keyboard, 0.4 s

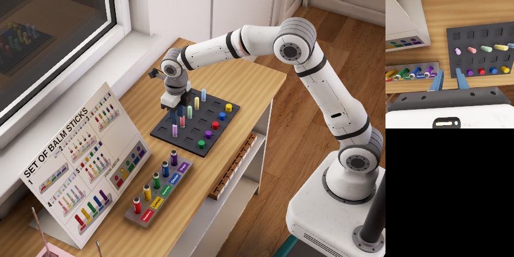R -50 1205 1217, 1 100 -1, 49 0 87, 30. Camera 2148, 0 72 70, 100 0 0

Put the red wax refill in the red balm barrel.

> d10 f28 w72
